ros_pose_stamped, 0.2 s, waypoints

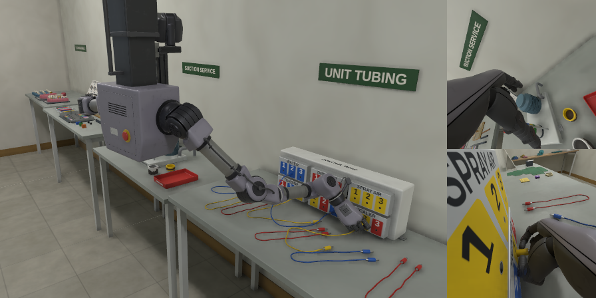R 552 -679 31, 60 -20 -77, -51 -84 -17, 1, tips 13 36 107, 22 61 110, 5 43 70, -11 41 63, -27 38 57. L 470 482 299, 9 34 -94, -98 -12 -14, 96, tips 15 12 123, 26 -105 124, 5 -106 125, -16 -106 122, -40 -102 103. Base. Camera -696 -1103 730, 69 66 -31, 69 -72 1
right_pose: {position: {x: 0.5519, y: -0.6787, z: 0.0308}, orientation: {x: 0.899, y: -0.279, z: 0.337, w: 0.009}}
right_gripper: {position: 0.0013}
right_thumb: {thumb_x: 0.0131, thumb_y: 0.0356, thumb_z: 0.1075}
right_index: {index_x: 0.0222, index_y: 0.0612, index_z: 0.1098}
right_middle: {middle_x: 0.0050, middle_y: 0.0426, middle_z: 0.0703}
right_ring: {ring_x: -0.0115, ring_y: 0.0410, ring_z: 0.0629}
right_little: {little_x: -0.0271, little_y: 0.0379, little_z: 0.0572}
left_pose: {position: {x: 0.4698, y: 0.4822, z: 0.2986}, orientation: {x: -0.745, y: 0.643, z: 0.076, w: 0.160}}
left_gripper: {position: 0.0960}
left_thumb: {thumb_x: 0.0150, thumb_y: 0.0120, thumb_z: 0.1231}
left_index: {index_x: 0.0259, index_y: -0.1054, index_z: 0.1244}
left_middle: {middle_x: 0.0050, middle_y: -0.1062, middle_z: 0.1253}
left_ring: {ring_x: -0.0161, ring_y: -0.1063, ring_z: 0.1217}
left_little: {little_x: -0.0397, little_y: -0.1020, little_z: 0.1032}
base: {forward: 0.0000, left: 0.0000, turn_left: 0.000}

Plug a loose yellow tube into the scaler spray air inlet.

right_pose: {position: {x: 0.5252, y: -0.6739, z: 0.0447}, orientation: {x: 0.901, y: -0.279, z: 0.333, w: 0.009}}
right_gripper: {position: 0.0080}
right_thumb: {thumb_x: 0.0171, thumb_y: 0.0277, thumb_z: 0.1085}
right_index: {index_x: 0.0222, index_y: 0.0622, index_z: 0.1088}
right_middle: {middle_x: 0.0050, middle_y: 0.0437, middle_z: 0.0735}
right_ring: {ring_x: -0.0115, ring_y: 0.0400, ring_z: 0.0689}
right_little: {little_x: -0.0275, little_y: 0.0373, little_z: 0.0595}
left_pose: {position: {x: 0.4694, y: 0.4828, z: 0.2987}, orientation: {x: -0.745, y: 0.643, z: 0.077, w: 0.160}}
base: {forward: -0.0001, left: 0.0000, turn_left: -0.001}
